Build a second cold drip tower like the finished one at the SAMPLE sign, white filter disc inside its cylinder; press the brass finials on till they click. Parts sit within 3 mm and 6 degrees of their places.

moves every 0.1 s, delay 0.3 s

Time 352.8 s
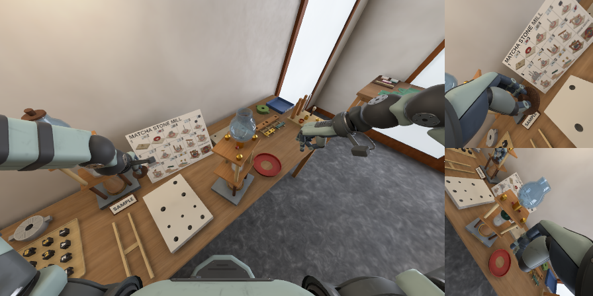C549 R567592327500600500422500562000t517537568i515539604m505536563r491534555e621548255 L427618328499600500546500411012t513474605i520450605m505449606r492464547e422515265 E500549

L541466513500513499500
L541465511501513499500
L541466510501513500500e513495495
L541465509500513500500
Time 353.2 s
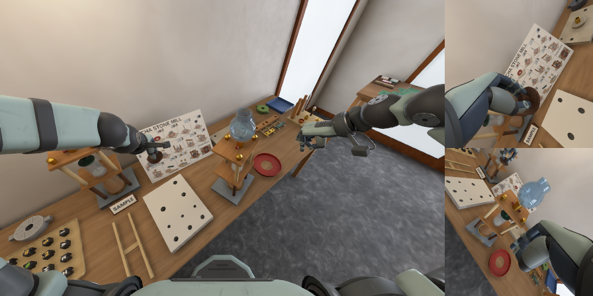C549 R567592327500600500422500562000t517537568i515539604m505536563r491534555e620548255 L443605333499600499530500405012t513474605i520450605m505449606r492464547e428511261 E500549

L541466509500512500500
L542466508500513500500
L542467507500513499500
L542467506500513499500
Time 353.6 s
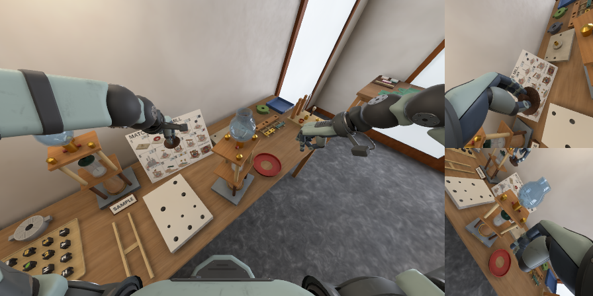C549 R567592327500600500422500562000t517537568i515539604m505536563r491534555e620548255 L461590338499600500511500401012t513474605i520450605m505449606r492464547e434508258 E500549

L542467506500513500500
L543468506500513500500
L543469505501513500500
L544469505501514499500
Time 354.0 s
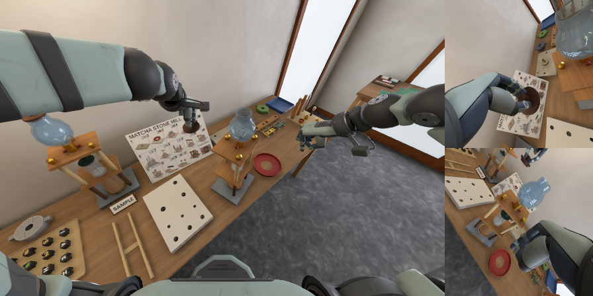C549 R567592327500600500422500562000t517537568i515539604m505536563r491534555e620548255 L480576342499600499492499400012t513474605i520450605m505449606r492464547e441507257 E500549

L545471505500514499500
L544474505500515500500t499491497
L543479505500515500500m500506497
L536487505501514500500i500503499
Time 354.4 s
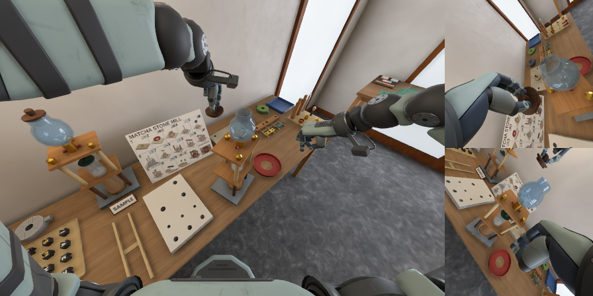C549 R567592327500600500422500562000t517537568i515539604m505536563r491534555e620547255 L502562345499600500469500405012t513474605i520450605m505449606r492464547e453508261 E500549

L527496504501513500500
L516505502500511499500
L509511500500508499500
L503513499500505499500
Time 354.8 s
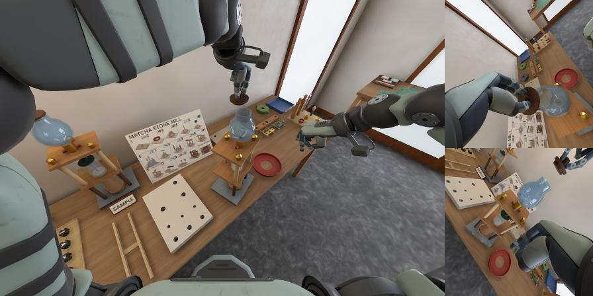C549 R567592327500600500422500562000t517537568i515539604m505536563r491534555e620547255 L517556347499600500452499412011t512474605i520450605m505449605r492464547e460510265 E500549

L500513499t499490497i499503500
L499508498500501500500
hold
Lt500490497
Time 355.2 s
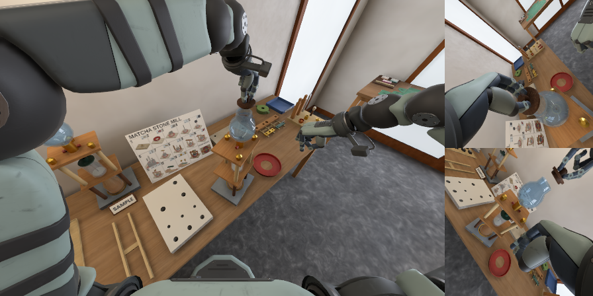C549 R567592327500600500422500562000t517537568i515539604m505536563r491534555e620547255 L521561348499600500443499418011t512474605i520450605m505449605r492464547e461513269 E500549

Lm500507497
L498499499
Lt501489497i499504498
hold
hold
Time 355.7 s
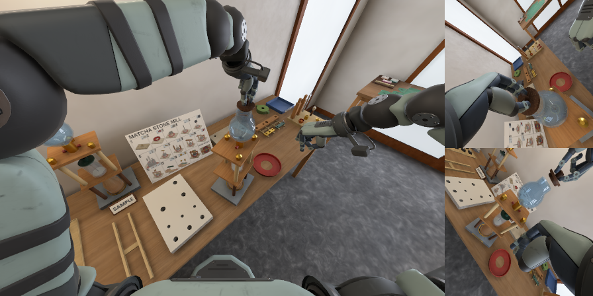C549 R567592327500600500422500562000t517537568i515539604m505536563r491534555e620547255 L521562348499600500442499418011t512473604i520450606m505449605r492464547e461513269 E500549

hold
hold
hold
L498501498501500501500
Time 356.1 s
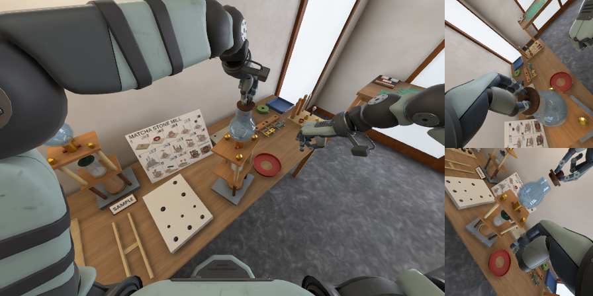C549 R567592327500600500422500562000t517537568i515539604m505536563r491534555e620547255 L521562348499600500443499418011t512473604i520450605m505449605r492464547e461513269 E500549

L497503498502500501500
L497504497502500501500
L497504498502500501500
L498505498
L499505498
